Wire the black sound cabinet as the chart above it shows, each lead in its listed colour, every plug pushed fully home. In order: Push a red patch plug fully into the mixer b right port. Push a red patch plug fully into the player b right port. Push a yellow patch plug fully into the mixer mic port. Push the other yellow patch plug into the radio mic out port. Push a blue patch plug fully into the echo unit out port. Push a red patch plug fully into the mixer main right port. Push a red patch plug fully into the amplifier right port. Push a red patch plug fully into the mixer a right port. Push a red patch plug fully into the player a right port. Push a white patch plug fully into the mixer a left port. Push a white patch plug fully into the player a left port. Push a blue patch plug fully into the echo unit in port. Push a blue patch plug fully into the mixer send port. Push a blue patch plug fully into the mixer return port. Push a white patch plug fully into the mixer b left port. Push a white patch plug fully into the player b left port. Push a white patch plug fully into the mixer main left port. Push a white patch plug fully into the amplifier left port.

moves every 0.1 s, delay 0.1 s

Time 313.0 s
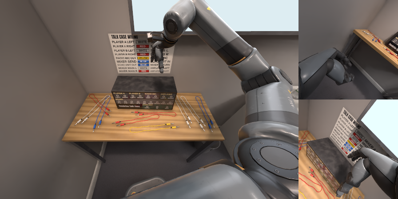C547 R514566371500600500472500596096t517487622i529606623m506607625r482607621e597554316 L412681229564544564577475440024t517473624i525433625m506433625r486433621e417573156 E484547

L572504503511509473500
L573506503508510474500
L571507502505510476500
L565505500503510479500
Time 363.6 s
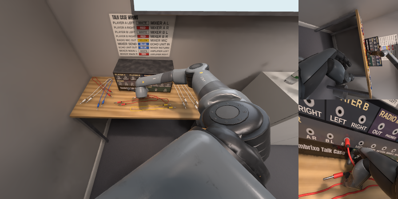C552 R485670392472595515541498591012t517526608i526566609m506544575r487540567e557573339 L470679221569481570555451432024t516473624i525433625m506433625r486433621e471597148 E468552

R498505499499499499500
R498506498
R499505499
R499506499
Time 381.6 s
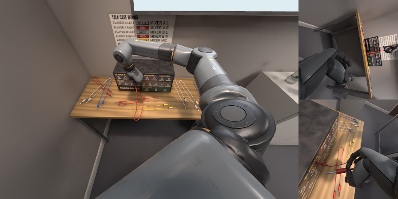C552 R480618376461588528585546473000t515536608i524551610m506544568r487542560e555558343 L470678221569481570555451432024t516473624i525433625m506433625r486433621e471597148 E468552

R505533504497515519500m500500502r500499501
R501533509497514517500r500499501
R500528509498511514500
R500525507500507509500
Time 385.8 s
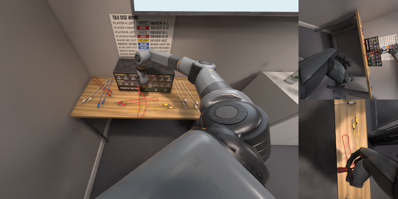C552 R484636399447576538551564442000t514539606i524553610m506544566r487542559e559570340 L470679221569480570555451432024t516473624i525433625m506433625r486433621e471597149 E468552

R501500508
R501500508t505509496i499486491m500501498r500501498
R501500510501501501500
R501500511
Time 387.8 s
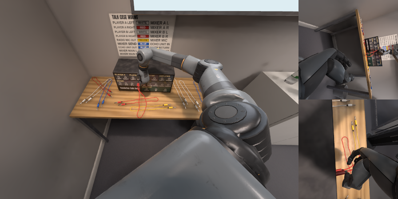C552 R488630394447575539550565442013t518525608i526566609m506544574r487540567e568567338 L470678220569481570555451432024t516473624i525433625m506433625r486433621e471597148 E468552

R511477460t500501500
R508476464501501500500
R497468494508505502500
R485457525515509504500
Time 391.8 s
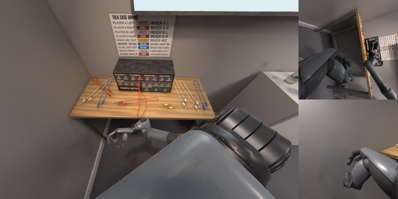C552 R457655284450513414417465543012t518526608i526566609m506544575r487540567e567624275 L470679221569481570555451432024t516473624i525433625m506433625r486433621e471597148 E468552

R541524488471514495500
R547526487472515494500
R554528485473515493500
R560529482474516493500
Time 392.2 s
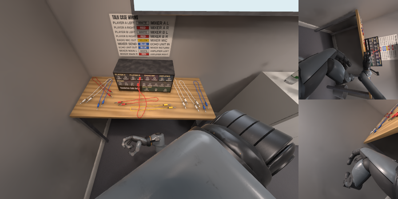C552 R476665279432485428428497569012t518526608i526566609m506544575r487540567e578621256 L470679221569480570555451432024t516473624i525433625m506433625r486433621e471597148 E468552

R565529479477516492500
R568526475479514491500e523475460
R568522473482512491500
R565517472485511491500
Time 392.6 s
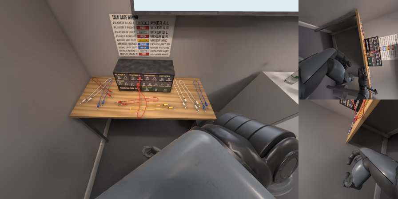C552 R501675271417476449444526579012t518526608i526566609m506544575r487540567e586613242 L470679221569480570555451432024t516473624i525433625m506433625r486433621e471597148 E468552

R558512474489509492500
R550508476491506493500
R539505481493504494500
R528503485495503495500
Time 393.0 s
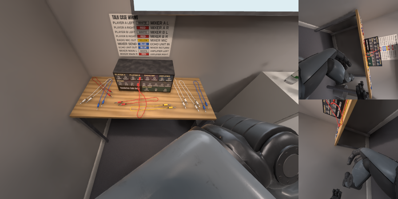C552 R527680260409480464459546579012t518526608i526566609m506544575r487540567e595600231 L470679221569481570555451432024t516473624i525433625m506433625r486433621e471597148 E468552

R516502492
hold
hold
R499500500
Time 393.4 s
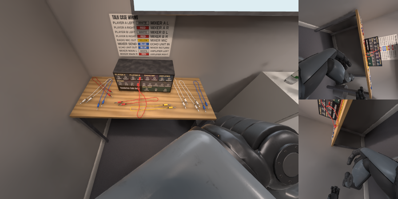C552 R531680258408481466461549578012t518526608i526566609m506544575r487540567e596598230 L470679221569481570555451432024t516473624i525433625m506433625r486433621e471597148 E468552

hold
B501500495
B502500486
B504500474
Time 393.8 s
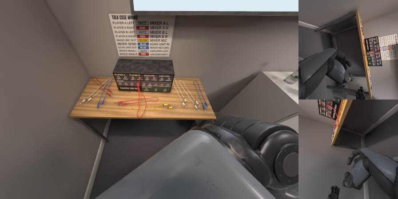C552 R531680258408481466461548578012t518526608i526566609m506544575r487540567e596598230 L470679221569481570555451432024t516473624i525433625m506433625r486433621e471597148 E468552

B506500463
B508500453
B509500444
L500500501 B511499437
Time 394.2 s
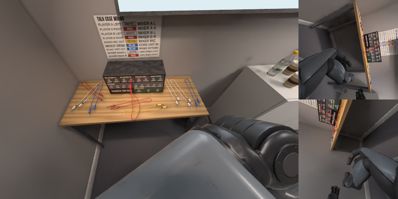C552 R531680258408481466461548578012t518526608i526566609m506544575r487540567e596598231 L470679221569481570555451432024t516473624i525433625m506433625r486433621e473597147 E468552

B512499431
B512499425
B513499420
B514499418
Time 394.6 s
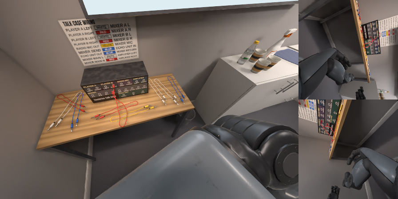C552 R531680258408481466461549578012t518526608i526566609m506544575r487540567e596598232 L470679221569481570555451432024t516473624i525433625m506433625r486433621e474597146 E468552

R501500500 B514499417
B514499416
B514499418
B514499421
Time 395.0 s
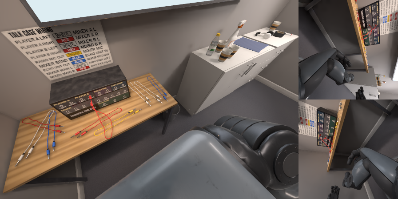C552 R531680258408481466461549578012t518526608i526566609m506544575r487540567e596598232 L470679221569480570555451432024t516473624i525433625m506433625r486433621e474597146 E468552

B512499426
B511499431
B511499438
B510499447
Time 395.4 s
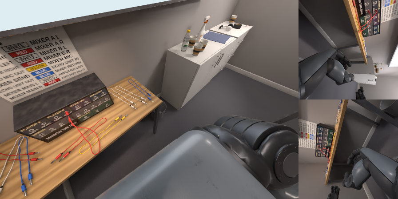C552 R531680258408481466461549578012t518526608i526566609m506544575r487540567e596598231 L470679221569481570555451432024t516473624i525433625m506433625r486433621e473597147 E468552

B508499457
B506499467
B504500477
B502500488
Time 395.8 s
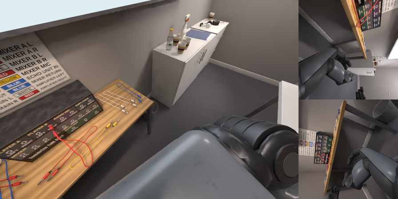C552 R531680258408481466461549578012t518526608i526566609m506544575r487540567e596598230 L470679221569481570555451432024t516473624i525433625m506433625r486433621e472597147 E468552

R499500500 L500500499
hold
hold
hold
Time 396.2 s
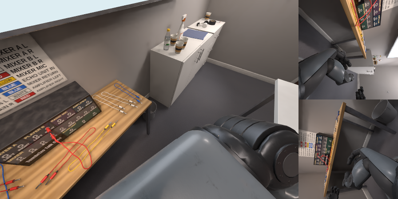C552 R530680258408481466461548578012t518526608i526566609m506544575r487540567e596598230 L470679221569481570555451432024t516473624i525433625m506433625r486433621e471597148 E468552

R500502500 L500502500 B500500500
R500508500e500508500 L500508500e500508500
R500516500e500517500 L500516500e500517500
R500522500e500522500 L500522500e500522501
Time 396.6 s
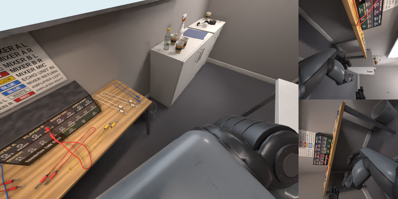C552 R530681258408481466461548578012t518526608i526566609m506544575r487540567e596598230 L470679221569481570555451432024t516473624i525433625m506433625r486433621e471597148 E468552

R500523500e499523501 L500523500e499523501
R500520500e500520500 L500520501e500521500
R500513500e502514498 L500513500e501514498
hold
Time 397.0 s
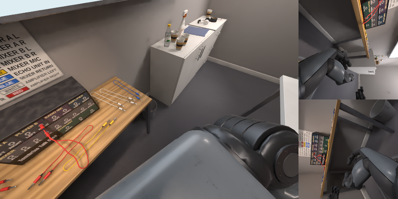C552 R530681258408481466461549578012t518526608i526566609m506544575r487540567e596598230 L470679221569480570555451432024t516473624i525433625m506433625r486433621e471598148 E468552

hold
hold
L500501501
hold
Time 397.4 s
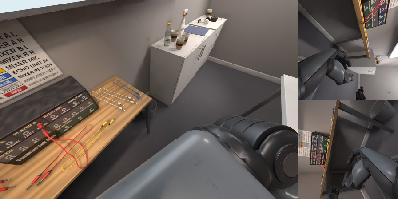C552 R530680258408481466461549578012t518526608i526566609m506544575r487540567e596598230 L470679220569481570555451432024t516473624i525433625m506433625r486433621e471597148 E468552

E505500
E525500
E556500
E590500
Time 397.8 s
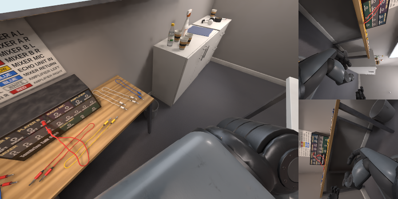C552 R533681256405481474468549581012t518526608i526566609m506544575r487540567e595598222 L469679224575481563548451428024t516473624i525433625m506433625r486433621e464597152 E473552

E617500
E633500
E633500
E618500
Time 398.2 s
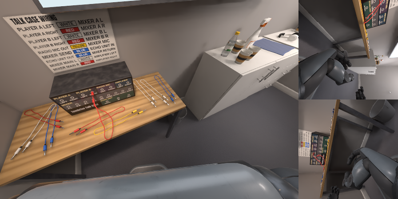C552 R540681241404481519507549587012t518526608i526566609m506544575r487540567e581598183 L468679241595481524512451414024t516473624i525433625m506433625r486433621e432597178 E499552

E589500
E553500
hold
hold
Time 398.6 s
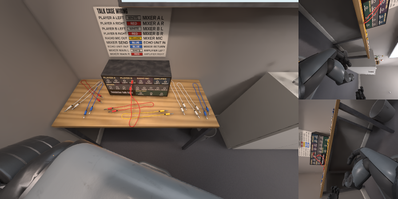C552 R540681228417481552539549578012t518526608i526566609m506544575r487540567e558598159 L474679253597481488479451415024t516473624i525433625m506433625r486433621e417597208 E520552

hold
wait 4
Lt500505501i500493502m500505497r500501499
Lt500518502i502481503m500517485r501513491
Lt500531500i502472501m500523467r502525474
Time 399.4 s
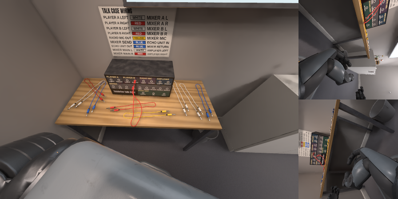C552 R540681227418481554540549578012t518526608i526566609m506544575r487540567e556598158 L474679254597481486478451416027t516475624i526429626m506436623r486434620e417597210 E521552

Lt501534497i503472498m500518457r501525455
Li502479496m500508470r500513458
Lt500513497m500500483r500502473
Lm500499494
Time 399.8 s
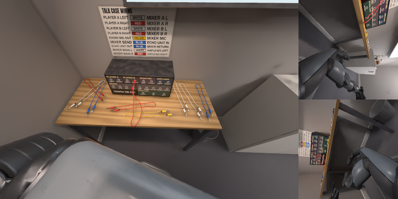C552 R540681227418481554540549578012t518526608i526566609m506544575r487540567e556598158 L474679254597481486478451416066t517510623i529397625m506457580r487460573e417597210 E521552

Lm500499496r500500496
hold
L503499502501501499500t500497501i499508501
L517494508506504497500t500491502i499514502
